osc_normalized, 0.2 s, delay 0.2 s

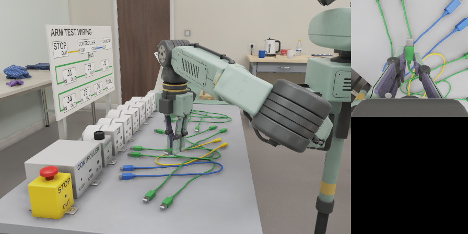R 581 47 94, 0 0 -100, 87 -49 1, 15. Base. Camera 461 804 398, 15 -95 -28, -99 -15 0

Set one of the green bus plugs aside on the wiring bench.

[-0.206, 0.173, -0.084, 0.011, 0.003, 0.269, 1.00, 0.000, 0.000, 0.000]
